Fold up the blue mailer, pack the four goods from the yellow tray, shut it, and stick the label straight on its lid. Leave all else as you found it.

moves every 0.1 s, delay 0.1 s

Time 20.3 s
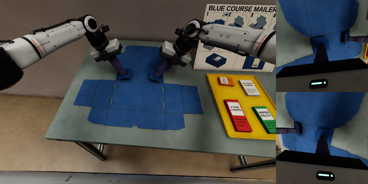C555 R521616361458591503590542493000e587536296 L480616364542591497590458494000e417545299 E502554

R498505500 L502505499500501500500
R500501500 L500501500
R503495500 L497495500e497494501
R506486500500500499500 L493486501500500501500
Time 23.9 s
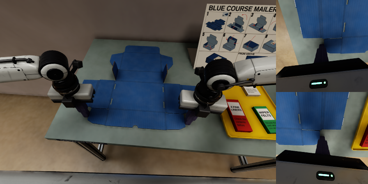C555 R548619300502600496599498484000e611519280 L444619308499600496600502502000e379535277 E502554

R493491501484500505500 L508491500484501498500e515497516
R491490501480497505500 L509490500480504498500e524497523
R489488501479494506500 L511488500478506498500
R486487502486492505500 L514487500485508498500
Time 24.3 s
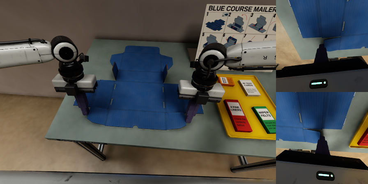C554 R547616300499596470599497488000e607521283 L445616308497596471600502497000e386534283 E502554

R484486502495492503500 L516487499495509498500
R481487502 L519487499500504498500
R478490502502501503500e492492504 L522490498501499497500
R475493503507503504500 L525494498506497495500
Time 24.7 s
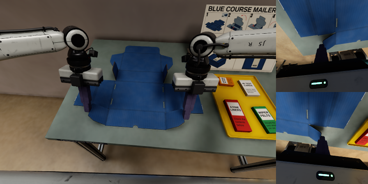C554 R543609301501593462600497496000e601521288 L449609308493593463599503489000e393533290 E502554

R472497503513503506500 L528497498511497492500
R473501502516503509500 L528502498514498489500
R477498502517502511500 L524499499515498486500
R478499502518502511500 L522500498516498485500
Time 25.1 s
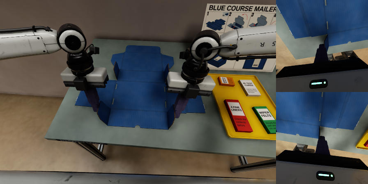C555 R533607302491598481599508493000e603516286 L460607307506598480599493493000e391531287 E502554

R478501502518503512500 L521502498516497485500
R479505502511502514500 L521505498509498485500
R479509501504501514500 L521509498502499486500e491509490
R481513502501500513500e508516496 L519513499499500486500
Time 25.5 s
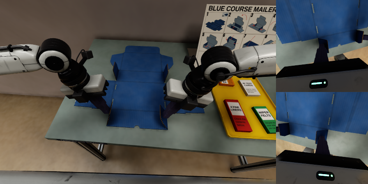C554 R523609303472596502596528493000e609518281 L469609307528596498596472493000e382534280 E502554

R484515502501500512500e507517496 L515515499499500488500
R489514501501500508500e503512499 L511514499499500492500
R493512500500500504500e497507503 L508513499
R495510500e496506504 L505510500500500499500
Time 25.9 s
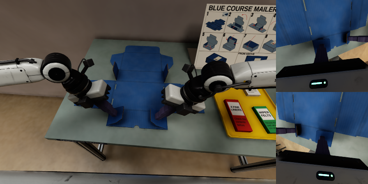C554 R517615303458591503591542493000e611524280 L475615306542591497590458494000e380539277 E502554

R496509500 L503508500
L502505500
R500501500 L501501500
R503496500 L497494500
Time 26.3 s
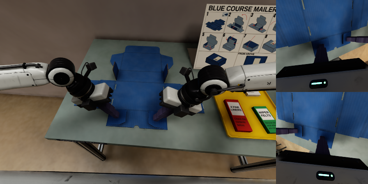C554 R516617303458591503590542493000e610526281 L477617306542591497590458493000e381541278 E502554

R506486500500500499500 L493485500500500501500
R510468500500500493500 L490468501500500507500
R513455499499500487500 L487455501501500513500
R522458498498500483500 L478458502501500516500
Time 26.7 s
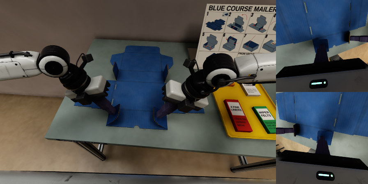C555 R519607303464593503593536493000e611522280 L473607306536593497593464493000e380537277 E502554

R529468497498502483540e491468498 L473468504502503516540
R518480497496516488540e490475500 L491482510505515510540e511483513
R504490497495531493540e488483504 L514495517507528502540e519493519
R499500499496537496540e487487506 L525501520507535499540
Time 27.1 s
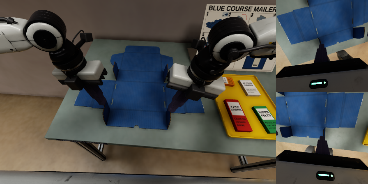C554 R527595302484599503596516475000e608508280 L468595310519598500595482477000e384527282 E502554

R498506499496538497540 L526501520508536498540
R499508499496539497540 L526502520509535497528
R500508500497539497540 L524506520509535497500
R500508500497538497540 L520513520508536497500
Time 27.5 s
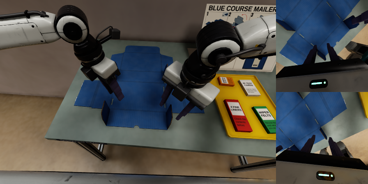C554 R527597302491600504566509425071e602504283 L479596319522598500568485428044e393528290 E502554

R500508500496538497540e484496508 L517519519508536497500
R500509500496539497500e485494507 L513524517509535497500
R499510500497537497470 L509527515509534497500
R499521500498526498500 L507530516507529497500
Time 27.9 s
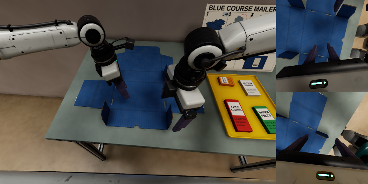C555 R527601302498600502513502401120e596502286 L486605326526597498519493402044e401534294 E502554

R500530500499514499500 L507530516506521498500e511513504
R501521500499506500500 L505519510504511499500
hold
L499500500
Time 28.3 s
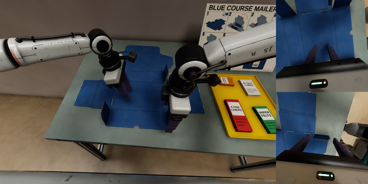C555 R527610302500600500492500400092e591506290 L488615332528596497493499400044e405540296 E502554

L499500500500500500500
hold
hold
R500500500
hold
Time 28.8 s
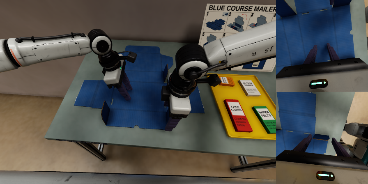C555 R527610302500600500493500400090e592507290 L488615332528596498493500400044e405540296 E502554

hold
L502507500500499500500
R500500501 L504514501
R503500504500499500500 L503516501500499500500
R506500508 L501513500
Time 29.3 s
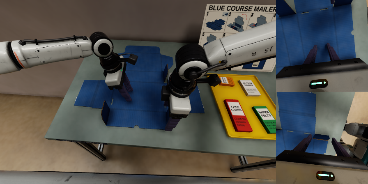C554 R527610302500600500493500400090e592507290 L489618332528596498494500400044e406541296 E502554

R505501511500499500500 L500515499
R502500513 L500517499
R500495512
R500489513
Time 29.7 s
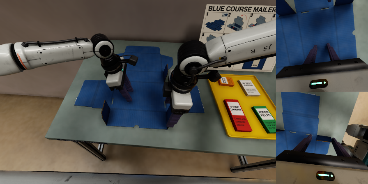C554 R528610306500600500494500400091e593508290 L489619333528596498494500400044e407542297 E502554

R501487516
R502487519503500500500
R501488520505500500500 L500517498
R501489520507500499500
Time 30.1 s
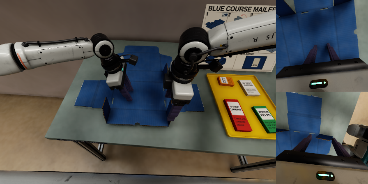C554 R529604310500600500494500400092e594506289 L489619333528596499495500400044e407542297 E502554

R501490522508500499500
R501492523508500500500
R502494523508500500500e498493498
R502496524508500500500e497492498
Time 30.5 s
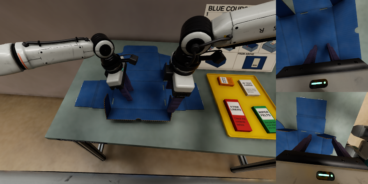C554 R529600317501600508494508400092e594503288 L489619334528596499495500400044e407542297 E502554

R502499524507500499500e497497500
R502503524506500499500e497501502 L499515496
R502506525506500500500 L499503496
R503509523505500500500 L499487496
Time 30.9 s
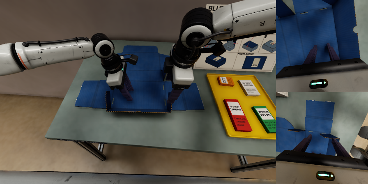C554 R529597326501599516494516401091e592501288 L489619334528596499495500400044e407542297 E502554

R503512521504500500500 L496467494
R502513518504500499500 L493453491499501500500e488476497
R502512511504500499500 L491453487498501500500e486475495
L492459482498501500500e486478494
